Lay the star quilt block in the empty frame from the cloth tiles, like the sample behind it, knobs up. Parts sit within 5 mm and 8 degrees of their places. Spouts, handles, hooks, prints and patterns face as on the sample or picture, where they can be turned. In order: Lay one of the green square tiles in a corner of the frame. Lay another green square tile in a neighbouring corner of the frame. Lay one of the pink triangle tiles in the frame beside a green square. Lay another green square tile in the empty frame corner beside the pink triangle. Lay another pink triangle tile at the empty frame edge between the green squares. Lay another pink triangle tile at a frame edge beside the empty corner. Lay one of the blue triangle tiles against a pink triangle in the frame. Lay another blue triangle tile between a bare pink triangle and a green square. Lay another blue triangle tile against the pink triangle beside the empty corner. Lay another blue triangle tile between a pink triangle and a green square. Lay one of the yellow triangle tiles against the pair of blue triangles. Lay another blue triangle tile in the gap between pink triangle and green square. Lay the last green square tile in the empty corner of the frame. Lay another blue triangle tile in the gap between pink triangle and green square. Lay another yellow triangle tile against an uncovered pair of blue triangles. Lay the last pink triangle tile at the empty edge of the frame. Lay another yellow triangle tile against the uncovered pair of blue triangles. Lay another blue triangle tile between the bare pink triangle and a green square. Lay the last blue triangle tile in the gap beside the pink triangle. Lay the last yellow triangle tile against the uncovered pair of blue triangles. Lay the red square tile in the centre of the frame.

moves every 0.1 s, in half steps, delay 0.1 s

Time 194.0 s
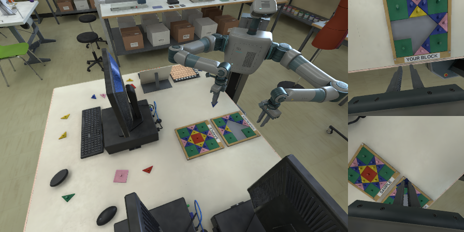C550 R574697446500600500564500576011e504632494 L654719422501600499465501594026e738650432

R629514452500526500500 L630496553
R629518452500526500500 L630498553
R629524452498526499500 L628498552
R626532454498524499500 L620500550
R623540457498524499500 L607498545
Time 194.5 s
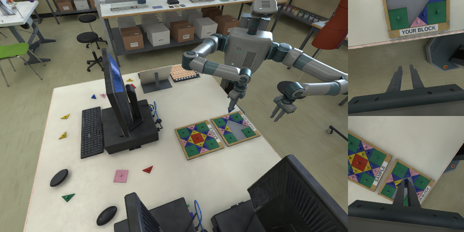C550 R601702436499600501578500563011e527634476 L681719432500600499465501594026e764650449

R616552458498524499500 L579498534
R609568460498526499500 L545498521
R594582465496526499500
R574594473498526499500 L503498503
R550594480498526499500
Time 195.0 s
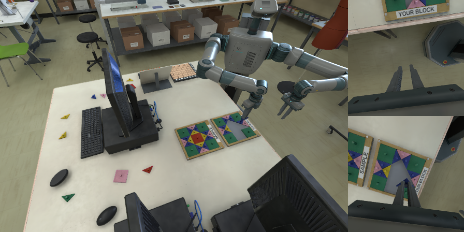C550 R624716427499600501588500548011e549643467 L691719437501600500465501594026e773649458

R530586490498526499500 L497496501500500500500
R512570496498522499500
R504552501498514499500e509528499
R499534502
R499516502
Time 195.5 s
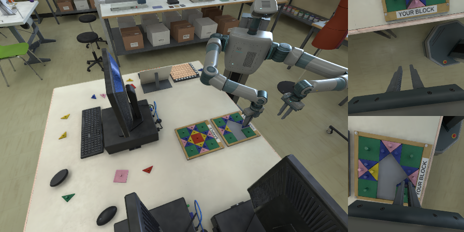C550 R628731426500600501594500535011e554651465 L691719437501600500465501594026e773649458

hold
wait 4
R497498503
R494498504
hold
hold
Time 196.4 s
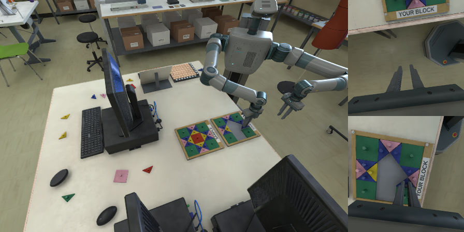C550 R627732426500600501594500535011e553652466 L691719437501600500465500594026e773649458

hold
R501500503499502497500
R501502503
R500508504
R501512503
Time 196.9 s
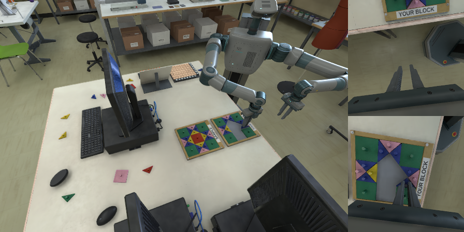C550 R627733426501600500594499534011e552652466 L691719437501600500465501594026e773649458

R506512502
R508508501
hold
R504500501
hold
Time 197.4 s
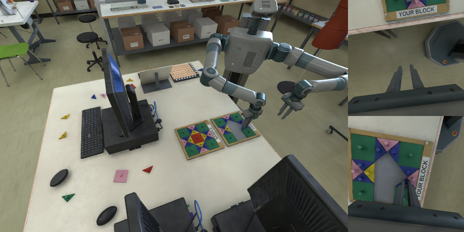C550 R628735426501600500594499534011e554653466 L691719437501600500465501594026e773649458

hold
hold
R499498502500500500510
R499498502500500500506
hold
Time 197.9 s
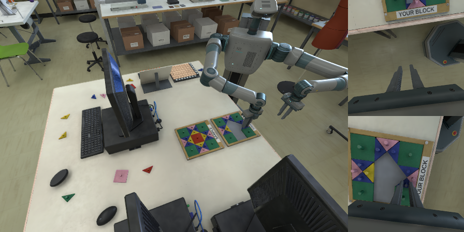C550 R629735426501600500594499534017e554654466 L691719437501600500465501594026e773649458

hold
R497484503 L486486503
R497460503 L460466504500502500500
R490428505500502500500 L430442505500504500500
R479400509500504500500 L405426509
R458386516500504500509 L389422510500504500500
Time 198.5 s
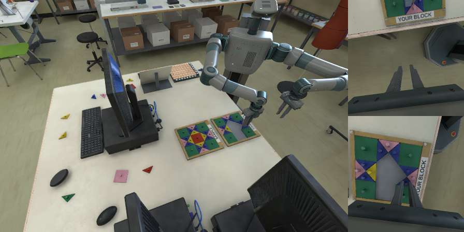C550 R628728426501600500594499534017e552648466 L684713437501600500466500594026e765647450

R437386525500504500500e465456508 L379424510500504500500e386458412
R414400536500506500500e418442531 L372432510500504500500
R396416542e400444544 L368444510500504500500
R384432546500506500500 L372458510500504500500
R379448548 L383474509
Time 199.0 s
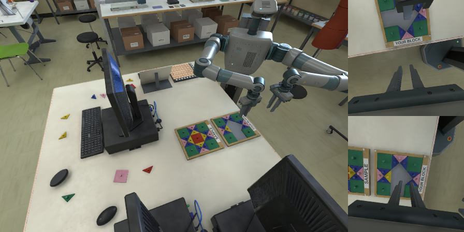C550 R612706432501600499595499530026e534635473 L658699438501600500469501595026e739639432

R375458549502506501500 L412486507
R372466550502506501500 L449494504499502502500
R371472552500506500500
R371480552500506500500
R370486551502506501500
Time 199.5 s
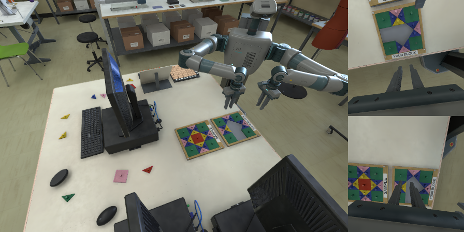C550 R586699442501600499596499526026e510632489 L644697439501600500470501596026e728638428

R370490551
R370492551502504501500e412504597
R370494551500506500500e416502605
R370496551500506500500
R370498551502506501500
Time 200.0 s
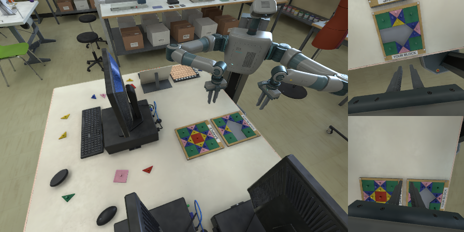C550 R558697452501600499597499522026e491633510 L644697439500600500471501596026e728638428

R370498551502506501500
R370498551
R370498551499506502500
R370498551e457510608
R377498548501506503500e466508596
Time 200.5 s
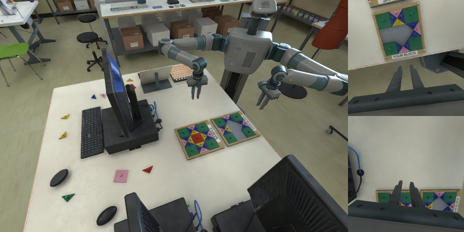C550 R530697462501600500598499519026e479636534 L644697439500600500471501596026e728638428

R390498542502506501500e476504581
R420500532
R454498519
hold
R499496504499500502500
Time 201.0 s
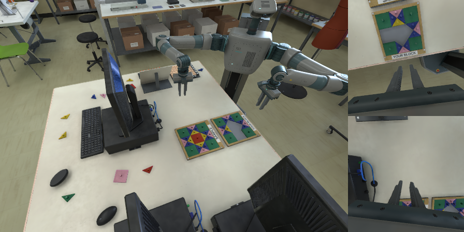C550 R512697469502600500599498516026e475636546 L644697439500600500471501596026e728638428

hold
hold
L501498503
B497499501
B491498502
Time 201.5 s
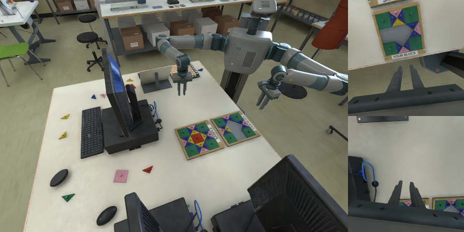C550 R512697469501600500599499516026e475636547 L644697439500600500471501596026e728638428

R501498503 B485496504
B479494506
B472492508
B466491509
B462490510
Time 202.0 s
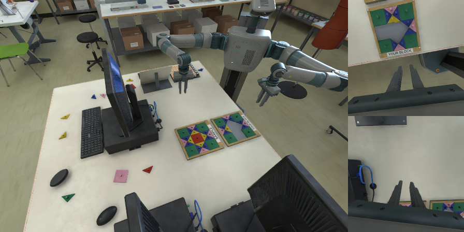C550 R514697477501600500598499518026e477636556 L648697450500600500469500595026e732638443

B457488511
R502498501 B452487513
B447485514
B443484515
B439483516
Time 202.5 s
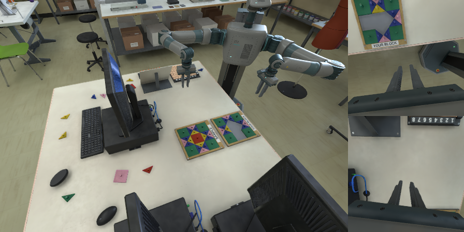C550 R520697498501600500598499522026e479636575 L655697477500600500464500593026e740638475

B436482517
B434481518
B432481519
B430481519
B429480519
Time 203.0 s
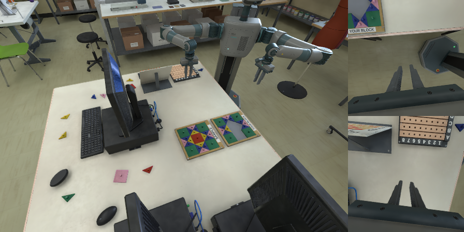C550 R527697526501600500596499529026e481636601 L663697514500600500458501591026e747638519

B429480519
B429480520
B429480519
B430480519
B432481518
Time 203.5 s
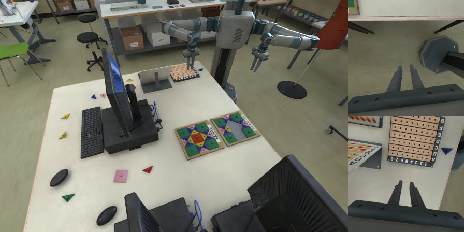C550 R532697558501600500594499535026e481636629 L668697555500600500452501588026e753638566

B434481518
B437482517
B440483516
B444485515
B448486514
